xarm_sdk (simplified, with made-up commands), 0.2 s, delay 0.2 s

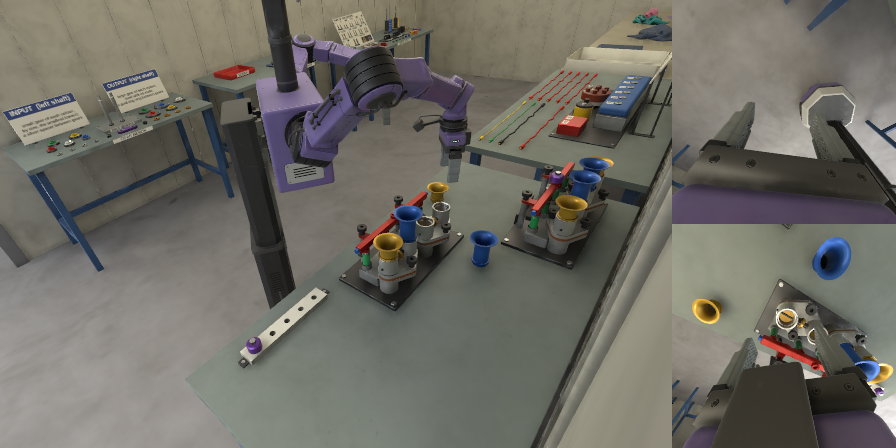R 438 -263 248, 0 0 -100, -24 -97 0, 84. L 469 378 169, 0 0 -100, -27 -96 0, 78. Base. Camera -28 -1128 781, 12 80 -59, 97 -22 -10
right.set_servo_cartesian([437.9, -263.3, 248.4, -179.9, 0.0, -14.1])
right.set_gripper_position(756)
left.set_servo_cartesian([469.3, 378.3, 169.1, -180.0, 0.2, -15.8])
left.set_gripper_position(708)
base.move(0.0, 0.0, 0.0)

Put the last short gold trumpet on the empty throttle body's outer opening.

right.set_servo_cartesian([437.1, -263.5, 249.3, -179.9, 0.0, -14.1])
left.set_servo_cartesian([469.0, 378.4, 169.2, -180.0, 0.1, -15.8])
base.move(0.0, 0.0, -14.8)
